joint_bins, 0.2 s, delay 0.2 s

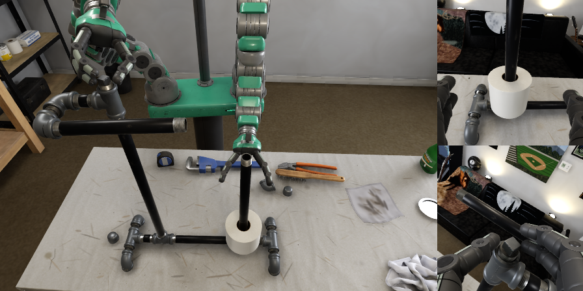R joints 71 17 -32 -14 32 27 87, 790 -155 664, 92 18 -35, 32 -86 39, 24, tips 0 -21 146, 12 20 146, -12 21 147. L joints -7 7 0 37 -1 -18 89, 696 126 223, 92 -13 -38, -14 -99 0, 126, tips 0 75 146, 12 -74 147, -12 -74 147. Camera 1261 41 925, -72 1 -70, 4 100 -4

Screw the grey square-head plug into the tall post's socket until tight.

108 133 140 130 153 130 93 50 128 128 128 128 128 128 128 128 128 128 128 128 128 128 128 128 255 128 128 128 128 128 128 128 128 128
